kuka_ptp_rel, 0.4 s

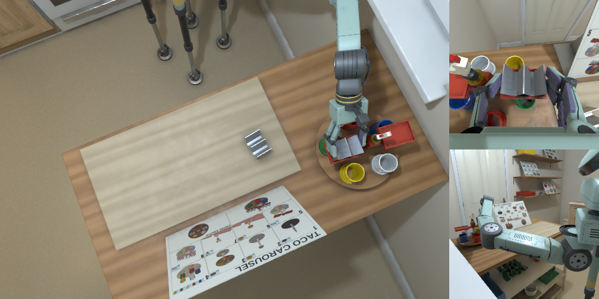R joints -16 99 74 75 104 66 -25, 908 -327 182, 56 -43 -71, -61 -79 0, 80. Torso joints 618. Base. Camera 732 -678 1120, -10 14 -99, 80 60 0

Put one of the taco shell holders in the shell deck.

PTP_REL {A1 0.00, A2 -0.12, A3 -0.13, A4 -0.08, A5 -0.25, A6 -0.01, A7 0.08}
GRIP(89.9)
